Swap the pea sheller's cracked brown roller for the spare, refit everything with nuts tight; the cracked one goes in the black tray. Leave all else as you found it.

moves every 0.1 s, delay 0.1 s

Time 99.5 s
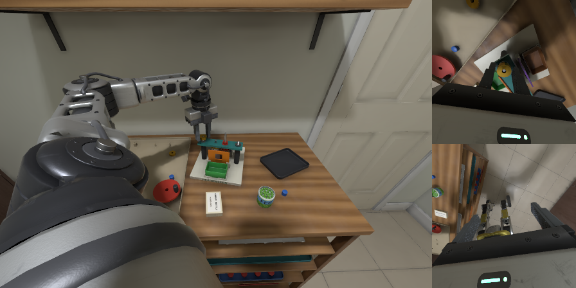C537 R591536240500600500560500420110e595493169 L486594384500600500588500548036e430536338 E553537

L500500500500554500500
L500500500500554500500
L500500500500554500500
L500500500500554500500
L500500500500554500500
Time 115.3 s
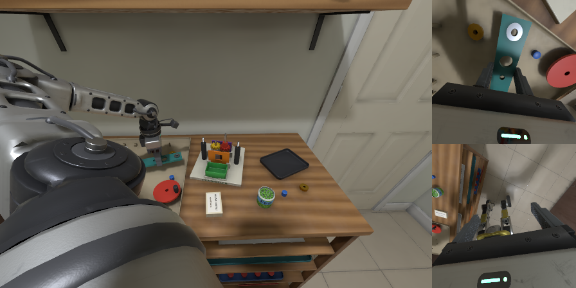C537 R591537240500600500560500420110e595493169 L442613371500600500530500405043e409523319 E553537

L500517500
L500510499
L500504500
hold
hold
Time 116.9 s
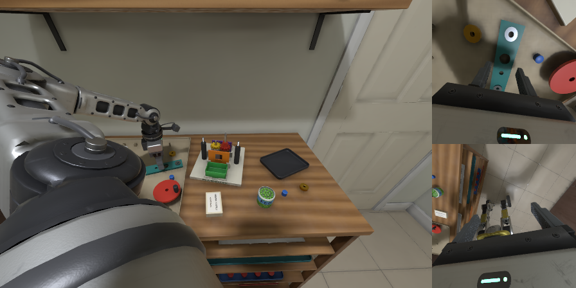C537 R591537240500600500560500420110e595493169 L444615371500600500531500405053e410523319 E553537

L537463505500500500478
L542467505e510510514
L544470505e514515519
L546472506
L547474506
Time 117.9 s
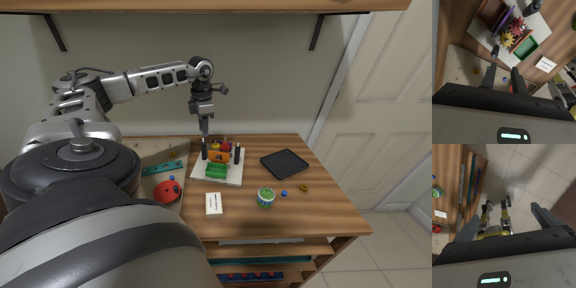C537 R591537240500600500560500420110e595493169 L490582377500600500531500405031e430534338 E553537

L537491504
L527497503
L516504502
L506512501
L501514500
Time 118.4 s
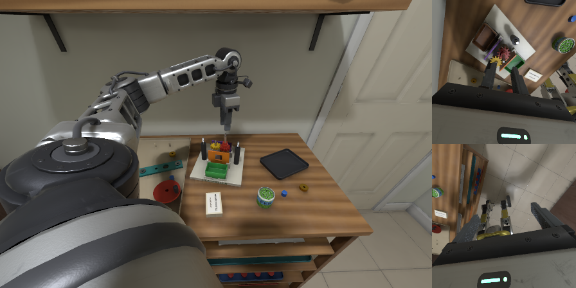C537 R591537240500600500560500420110e595493169 L508579379500600500531500405031e445538345 E553537

L499510500
L500505500
L500502500
hold
hold
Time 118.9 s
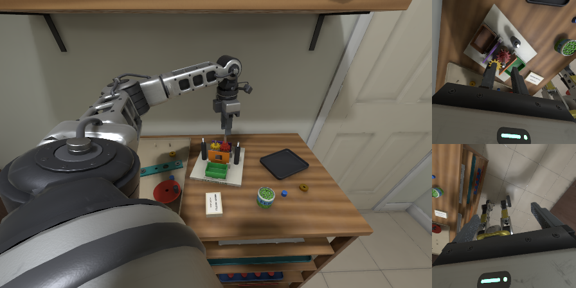C537 R591537240500600500560500420110e595493169 L508583379500600500531500405031e445539345 E553537

Re499504501 L500507500e500507500
L500515500
L500520500
L500523501
L500525500
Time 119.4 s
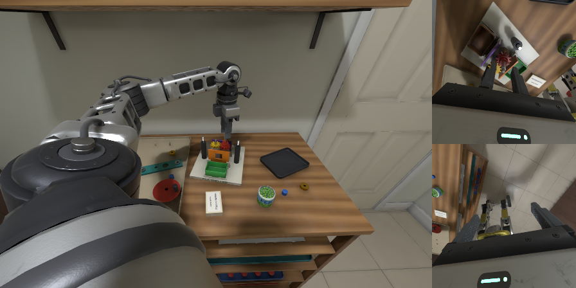C537 R590536240500600500560500420110e595493169 L508588379500600500531500405031e445540345 E553537

L500524500
L500519500
L500512500
L500505500
L500502500
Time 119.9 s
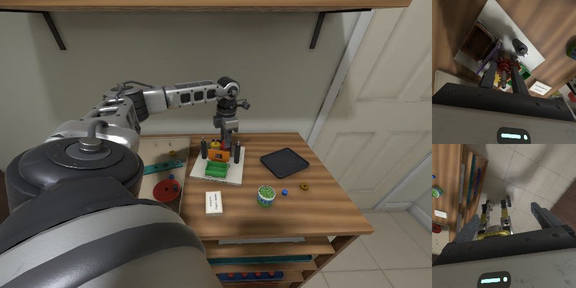C537 R591536240500600500560500420110e595493169 L508598379500600500531500405031e445542344 E553537

L500501500
L500501500500500500468
hold
hold
hold
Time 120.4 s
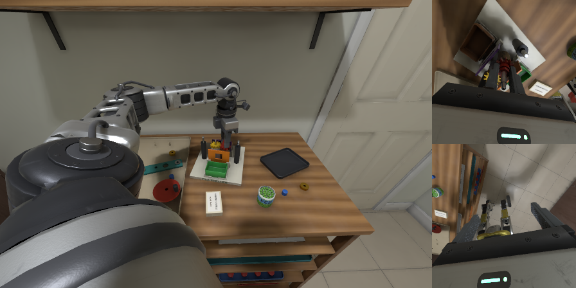C537 R591536240500600500560500420110e595493169 L508599379500600500531500405021e445542344 E553537

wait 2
L500497500
L500494500
L500488500
L500482500
L500478500
L500476500
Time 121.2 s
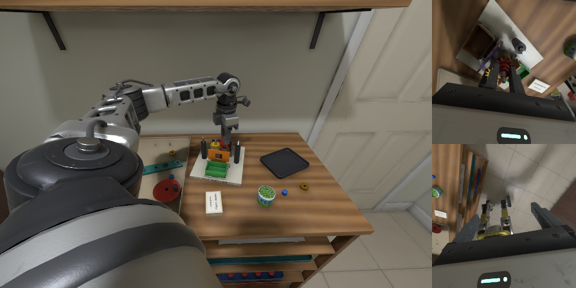C537 R591536240500600500560500420110e595493169 L508594379500600500531500405021e445541344 E553537

L500475500
L500476500
L500476500
L498477500
L488483501
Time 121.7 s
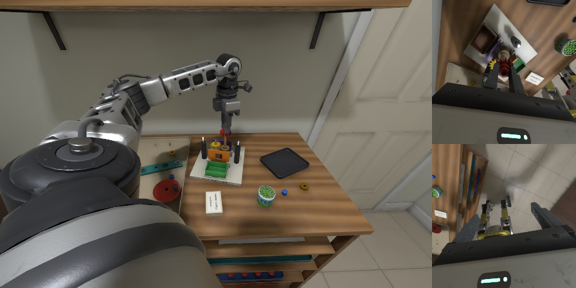C537 R591536240500600500560500420110e595493169 L508581379500600500531500405021e446539345 E553537

L475491503
L461500505
L450508506
L446513506
L446515506
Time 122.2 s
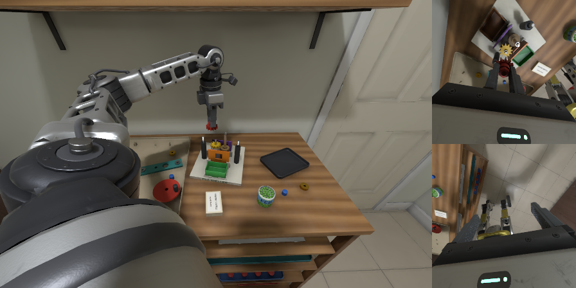C537 R591536240500600500560500420110e595493169 L492578381500600500531500405021e433535340 E553537

L447517506
L448518506e473489479
L449520506e477492480
L449522506
L450524505
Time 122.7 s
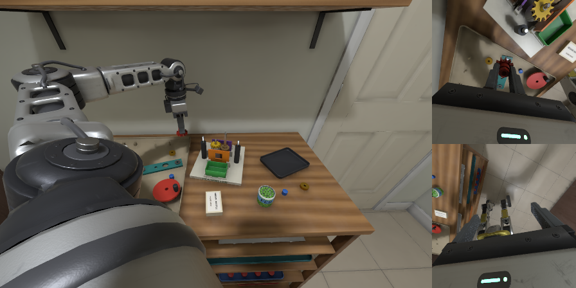C537 R591537239500600500560500420110e595494169 L463588384500600500531500405021e417530328 E553537

L451526505
L453528506
L456531505
L464535504
L474536503
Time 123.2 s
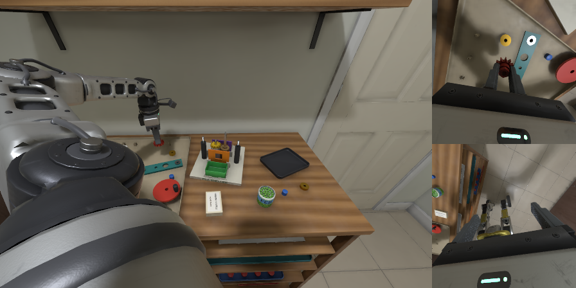C537 R591536240500600500560500420110e595493169 L437602387500600500531500405021e412526323 E553537

L487532502
L496526500
L500518500
L501511500
L501505500
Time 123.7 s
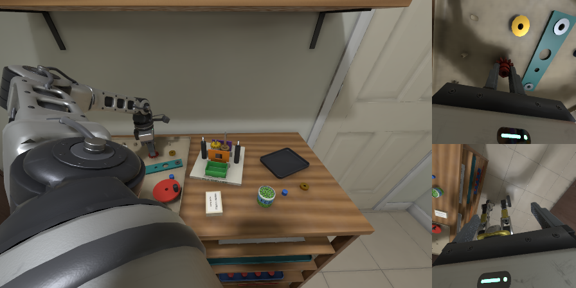C537 R591536240500600500560500420110e595493169 L430618388500600500531500405021e415528326 E553537

hold
L500500500
hold
L500500500500500500511
hold
hold
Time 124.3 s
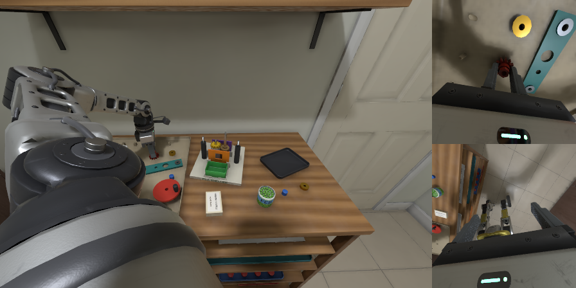C537 R591536240500600500560500420110e595493169 L430619388500600500531500405032e415529327 E553537

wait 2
L500497500
L500493500
L500487500
L502481500
L509472499e493496492
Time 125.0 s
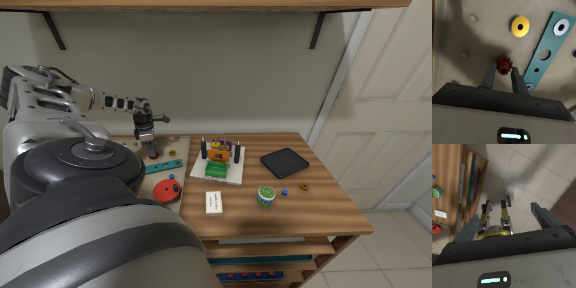C537 R591536240500600500560500420110e595493169 L430616388500600500531500405032e414528326 E553537

L520466497e493497492
L530466496
L538469496500499500495
L543473496
L545476495
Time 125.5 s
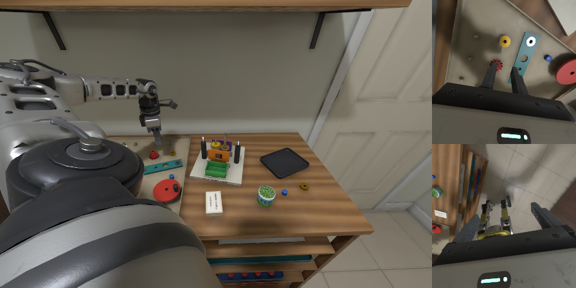C537 R591536240500600500560500420110e595493169 L440601387500600500531500405030e412526323 E553537

L546478495
L546479495
L548481494
L548482494
L548483495
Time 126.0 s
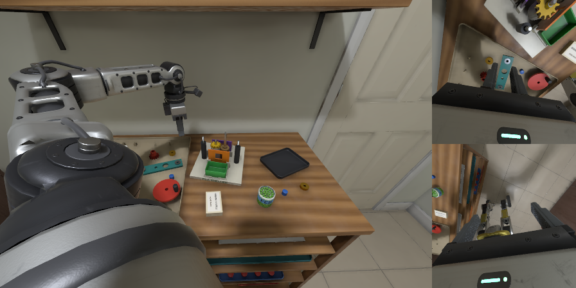C537 R591536240500600500560500420110e595493169 L467587384500600500532500405027e419529330 E553537

L548484495
L549485495499499500500
L549486494
L544490495
L539493496
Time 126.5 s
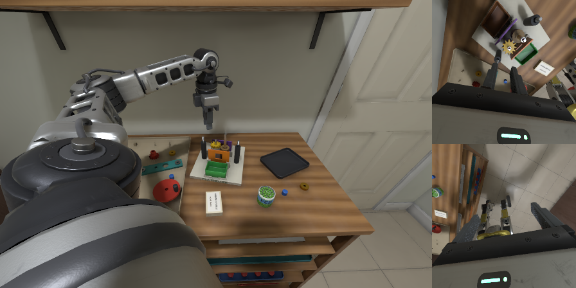C537 R591536240500600500560500420110e595493169 L494578381500600499533500405027e435536341 E553537

L529497497
L520502498
L510509499
L503513499
L499512500
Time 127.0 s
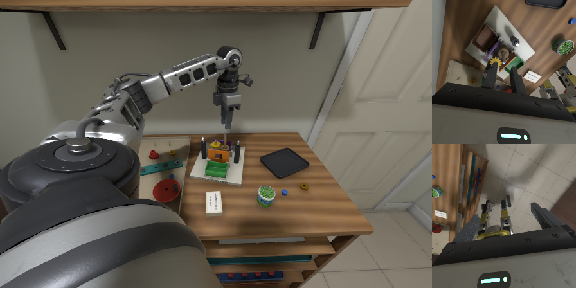C537 R591536240500600500560500420110e595493169 L508577379500600500533500405027e447539345 E553537

L499508500
hold
L500501500
hold
hold
L500506500
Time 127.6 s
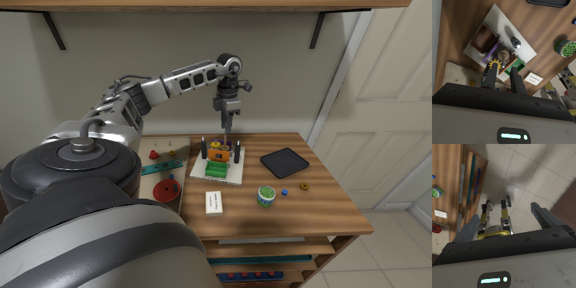C537 R591536240500600500560500420110e595493169 L508582379500600500533500405027e446540345 E553537

L500513500e496497499
L500518500e497500499
L500521500
L500524500
L500523500
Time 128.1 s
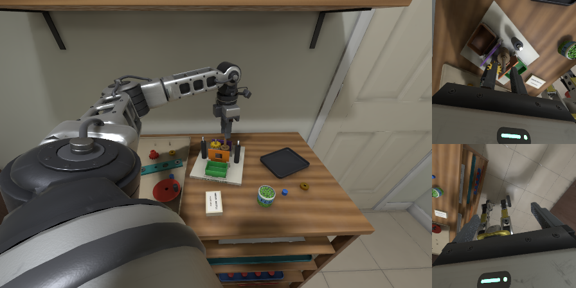C537 R591537239500600500560500420110e595494169 L508590379500600500533500406027e445541344 E553537

L501522500
L501521500
L500516500
L499510500
L500505500
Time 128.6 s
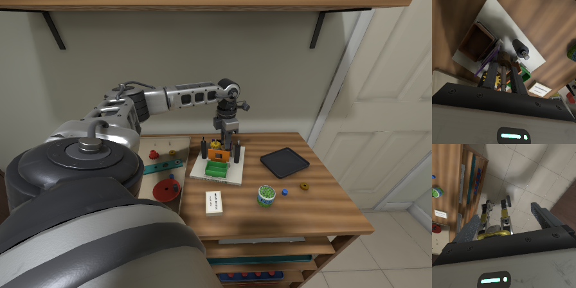C537 R591537240500600500560500420110e595494169 L508602379500600499533500405027e445544344 E553537

L500502500
L500501500
L500500500500500500473
hold
hold
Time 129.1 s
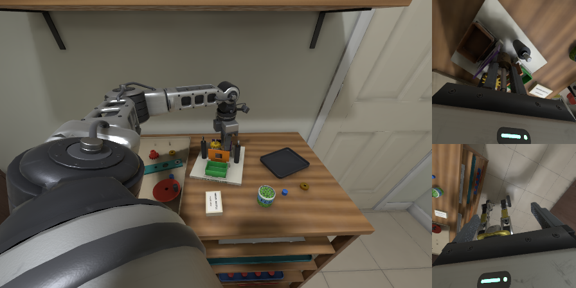C537 R591537240500600500560500420110e595494169 L508603379500600500533500406017e445544344 E553537

hold
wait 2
L500497500
L500493500
L500484500
L500474500
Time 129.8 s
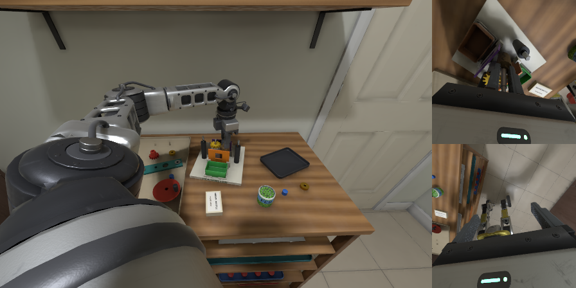C537 R591537239500600500560500420110e595494169 L508601379500600500533500405017e445544344 E553537

L500465500
L500459500
L500456500
L500456500
L500456500
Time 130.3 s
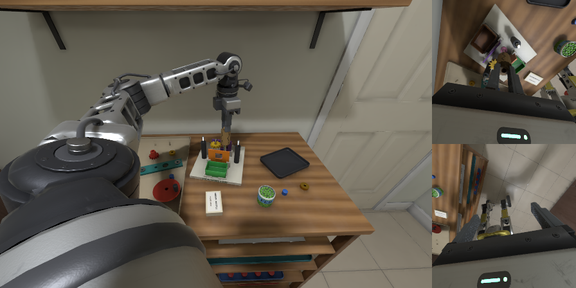C537 R591537239500600500560500420110e595494169 L508580379500600500533500405017e446540344 E553537

L502459499
L510472498
L521487496
L535502494e526497505
L545512493e530497504
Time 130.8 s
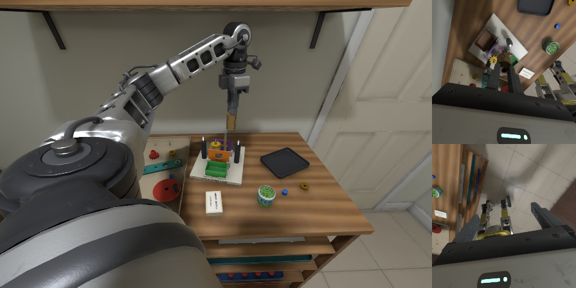C537 R591537239500600500560500420110e595494169 L513565378500600499533499406017e454537346 E553537

L548517492e535500503
L547520492
L546523492
L546525492
L544527492
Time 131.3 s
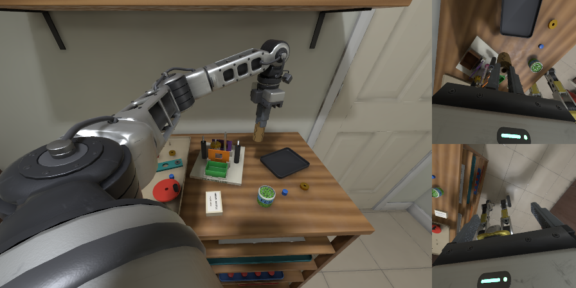C537 R591537239500600500560500420110e595494169 L538574374500600499533499406017e473538348 E553537

L543529493
L540532493
L537534493
L528536495
L519537497
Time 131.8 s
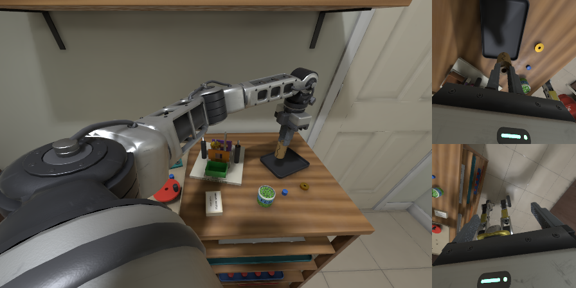C537 R591537239500600500560500420110e595494169 L562593369500600499533499406017e494543343 E553537

L509533499
L503526500
L500518500
L500511500
hold
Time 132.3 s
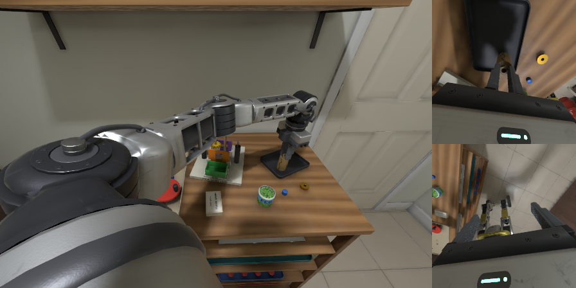C537 R591537239500600500560500420110e595494169 L566608369500600499533500405017e500550339 E553537

L499501500
hold
hold
L500500500500500500510
hold
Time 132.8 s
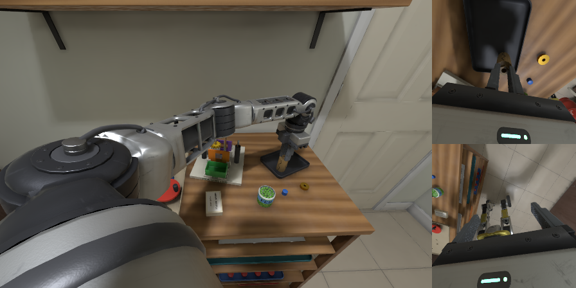C537 R591537239500600500560500420110e595494169 L565609369500600500533500405018e500550339 E553537

hold
hold
L500499500
L500494500
L499486500
L494473501
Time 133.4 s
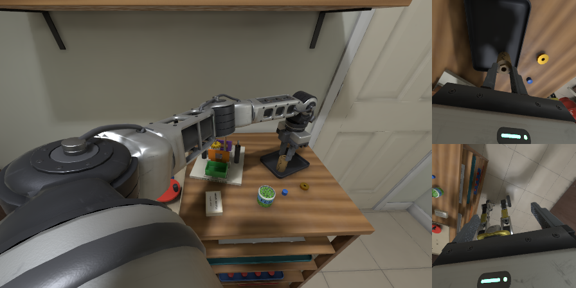C537 R591537239500600500560500420110e595494169 L565607369500600500533500405027e500550339 E553537

L486463502500499500500
L473462503500498500500
L462467504500498500500
L454474505500498500500
L451480505500498500500
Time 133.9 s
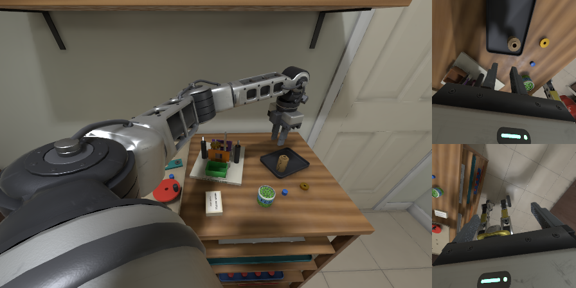C537 R591537240500600500560500420110e595494169 L552589370500600500535500406027e487544345 E553537

L449485505499498501500
L448489505499498501500
L447492505499498500500
L447494505500498500500
L448495506500498500500
